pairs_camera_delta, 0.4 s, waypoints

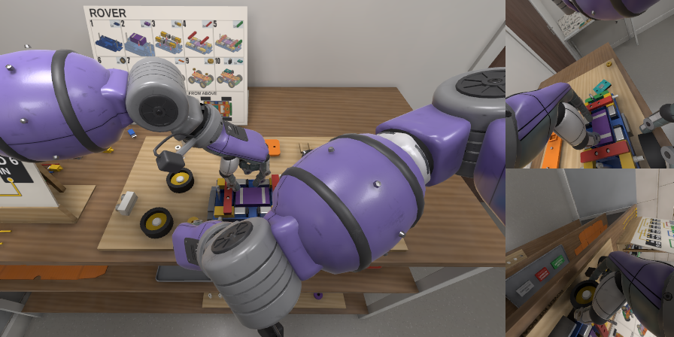R -63 120 418, 18 -2 98, -97 18 18, 35, tips 18 13 124, 17 80 125, 6 45 63, -10 43 56. L -12 28 441, -1 65 76, -97 19 -17, 13, tips 15 -27 125, 15 -66 125, 6 -44 74, -10 -41 66. Base. Head 0 50. Camera 1255, 0 -64 -77

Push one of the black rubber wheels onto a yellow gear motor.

R: position x=+0 y=+0 z=+0 grip=-16 thumb thumb_x=+3 thumb_y=+36 thumb_z=-9 index index_x=+2 index_y=-35 index_z=-10 middle middle_x=+0 middle_y=+0 middle_z=+0 ring ring_x=+0 ring_y=+0 ring_z=+0 | L: position x=+0 y=+18 z=+21 rotation rx=+0.1 ry=+0.0 rz=+0.0 grip=+1 thumb thumb_x=+0 thumb_y=+0 thumb_z=+0 index index_x=+0 index_y=-1 index_z=+0 middle middle_x=+0 middle_y=+0 middle_z=-1 ring ring_x=+0 ring_y=+0 ring_z=-1 | base forward=+0 left=+0 turn_left=+0.0
